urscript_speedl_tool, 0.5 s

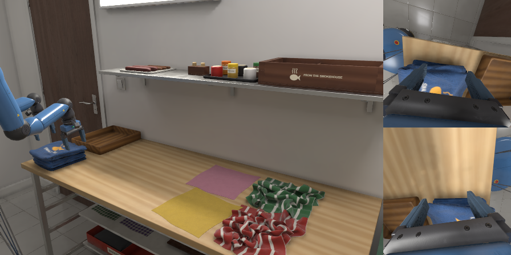R -638 580 1578, 8 99 13, -57 15 -81, 94. L -877 582 1745, 8 99 13, 57 -15 81, 94. Base. Camera 724, -1 30 95, 100 2 0

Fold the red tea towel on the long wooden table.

speedl(in_tool([0.000, 0.000, 0.000, 0.00, 0.00, 0.00]), a=5) # right
rq_move(1) # right
speedl(in_tool([0.000, 0.000, 0.000, 0.00, 0.00, 0.00]), a=5) # left
rq_move(0) # left
set_base([0.004, -0.115, 0.000])
